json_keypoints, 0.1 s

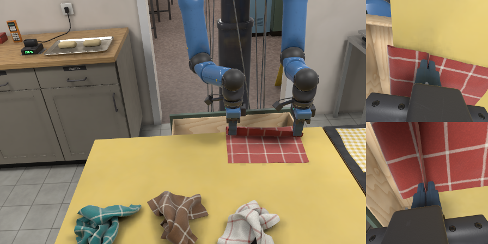R 461 -79 833, -8 1 -100, 99 -7 -8, 5. L 490 155 832, -9 1 -100, 99 -7 -9, 2. Base. Camera 1492 -210 1547, -84 -4 -54, -1 100 -7
{"right": {"points": [470.8, -80.2, 952.2, 448.4, -78.4, 833.6, 473.7, -80.2, 831.5]}, "left": {"points": [501.0, 153.6, 951.1, 500.8, 154.1, 830.6, 479.1, 155.6, 832.6]}, "base": [0.0, 0.0, 0.000]}

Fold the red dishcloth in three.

{"right": {"points": [478.4, -80.2, 948.6, 456.6, -78.6, 830.2, 476.4, -80.0, 828.2]}, "left": {"points": [509.5, 153.6, 946.5, 506.3, 154.2, 826.2, 486.5, 155.5, 828.4]}}
